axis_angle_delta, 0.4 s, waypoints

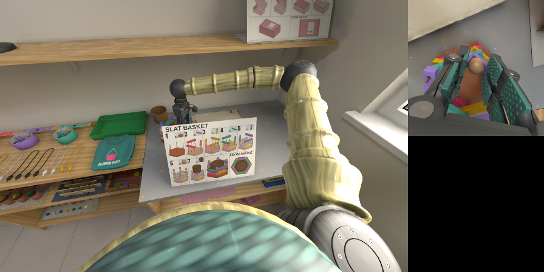R 722 -121 112, 0 1 -100, -70 71 0, 29. Base. Head -20 47. Camera 125 -28 656, 64 -23 -73, -34 -94 0

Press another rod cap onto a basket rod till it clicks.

position: 0.3 -0.4 1.9; rotation: -0.64 0.26 0.72 0.7; gripper: 2.8
base: 0.0 0.0 0.0
